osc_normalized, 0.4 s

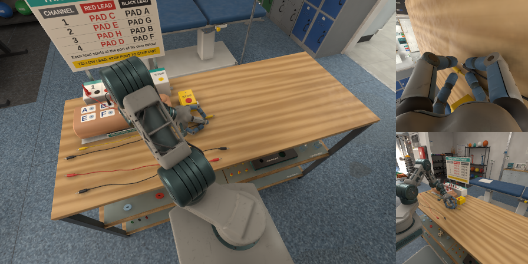R 496 -37 846, -1 -80 -60, 71 42 -56, 29, tips 0 -25 158, 22 0 156, 0 23 156, -27 0 158. Base. Head -18 56. Camera 7 141 1526, 53 -17 -83, -31 -95 0

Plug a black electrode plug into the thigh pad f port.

[0.000, 0.004, -0.037, 0.000, 0.000, 0.000, 0.70, 0.000, -0.008, 0.002, 0.000, 0.000, 0.002, 0.000, -0.006, 0.002, 0.002, 0.000, 0.005, 0.000, 0.000, 0.000, 0.000, 0.000]
